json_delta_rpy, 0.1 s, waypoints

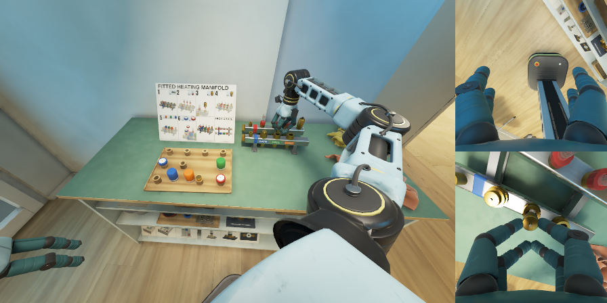R 387 -631 137, 0 0 -100, -35 -94 0, 17, tips 18 -17 131, 19 16 131, -19 6 128, -19 -7 128. L 368 183 208, 0 0 -100, 0 -100 0, 112, tips 19 66 131, 19 -66 131, -19 -66 131, -19 66 131. Base. Head -41 44. Camera 115 -56 553, 54 -48 -69, -66 -75 0

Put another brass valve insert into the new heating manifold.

{"right": {"position": {"x": 0.0, "y": -0.1, "z": -6.1}, "rotation": {"roll": -0.2, "pitch": 0.3, "yaw": 0.2}, "grip": 0.02, "thumb": {"thumb_x": 0.0, "thumb_y": 9.0, "thumb_z": -3.1}, "index": {"index_x": 0.0, "index_y": -14.0, "index_z": -5.0}, "middle": {"middle_x": 0.0, "middle_y": -2.0, "middle_z": -1.0}, "ring": {"ring_x": 0.0, "ring_y": 2.0, "ring_z": -1.0}}, "left": {"position": {"x": 0.1, "y": 1.2, "z": -0.3}, "rotation": {"roll": -0.1, "pitch": -0.1, "yaw": 0.0}}, "base": {"forward": 0.2, "left": -0.1, "turn_left": 0.0}, "head": {"pan": 0.3, "tilt": 0.1}}
